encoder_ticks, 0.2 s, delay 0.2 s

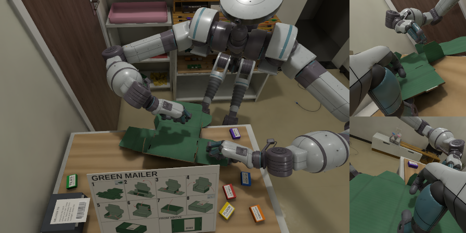R joints 104 56 -57 115 120 -80 -42, 578 -138 66, -19 10 -98, -19 97 13, 27, tips 25 26 133, 25 91 135, 9 55 93. L joints 107 60 -73 113 130 -42 -56, 667 81 36, 5 -49 -87, -9 86 -49, 27, tips 24 -25 133, 25 -91 135, 8 -54 93. Torso joints 240. Base. Camera 1091 73 818, -56 -24 -79, -40 91 1
3229,2682,1395,3351,3419,1132,1572,27,25,26,133,25,91,135,9,55,93,3262,2734,1220,3329,3522,1571,1411,27,24,-25,133,25,-91,135,8,-54,93,240,0,0,2048

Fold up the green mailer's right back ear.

3297,2546,1327,3145,3388,981,1536,27,24,25,133,25,90,135,9,55,93,3258,2734,1223,3330,3527,1574,1407,27,25,-24,134,25,-91,135,8,-54,93,239,0,0,2048
